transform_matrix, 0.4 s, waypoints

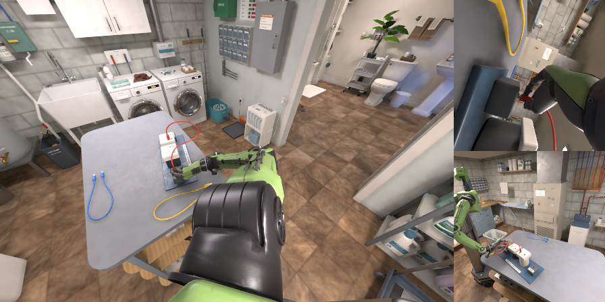R 427 -496 85, 96 -17 -21, 20 97 13, 8, tips 13 35 124, 24 57 125, 1 58 124, -10 43 55. Base. Head -77 44. Camera 66 -78 691, 16 -70 -69, -98 -22 0
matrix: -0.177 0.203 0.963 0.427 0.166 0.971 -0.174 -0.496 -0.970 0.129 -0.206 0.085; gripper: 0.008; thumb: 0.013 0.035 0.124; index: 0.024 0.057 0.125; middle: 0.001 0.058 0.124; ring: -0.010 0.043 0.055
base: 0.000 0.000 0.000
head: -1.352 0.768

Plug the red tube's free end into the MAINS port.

matrix: -0.177 0.245 0.953 0.424 0.190 0.959 -0.211 -0.497 -0.966 0.143 -0.217 0.074; gripper: 0.000; thumb: 0.021 0.077 0.100; index: 0.019 0.034 0.115; middle: 0.005 0.039 0.114
